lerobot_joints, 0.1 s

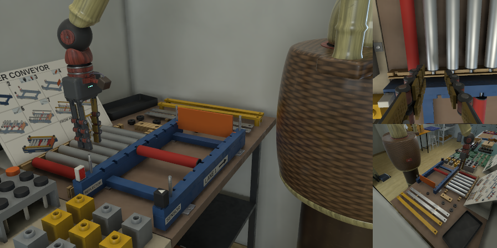R joints -43 51 25 70 0 35 20, 522 460 117, -1 -1 -100, 39 -92 1, 34. Torso joints 410. Base. Camera -318 766 487, 74 -56 -36, -61 -79 -2
{"j1.pos": -43.1, "j2.pos": 51.2, "j3.pos": 24.6, "j4.pos": 69.7, "j5.pos": -0.3, "j6.pos": 34.8, "j7.pos": 20.2, "grip.pos": 26, "t1.pos": 410.1, "forward.pos": 0.0, "left.pos": 0.0, "turn_left.pos": 0.0}

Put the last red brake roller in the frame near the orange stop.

{"j1.pos": -43.9, "j2.pos": 58.3, "j3.pos": 20.5, "j4.pos": 60.9, "j5.pos": -0.2, "j6.pos": 40.1, "j7.pos": 20.8, "grip.pos": 26, "t1.pos": 410.1, "forward.pos": 0.1, "left.pos": 0.1, "turn_left.pos": 0.0}
